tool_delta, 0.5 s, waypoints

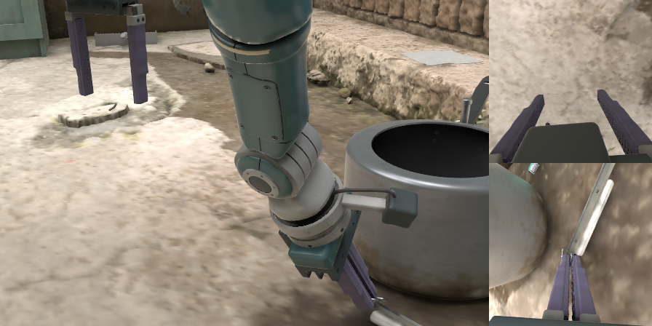R 126 360 477, 44 85 30, -38 48 -79, 3. L -175 183 680, 0 100 0, 89 0 -46, 80. Camera 402, 0 39 92, 100 1 0

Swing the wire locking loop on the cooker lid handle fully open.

R500497499499504474497 L501501500500500500500
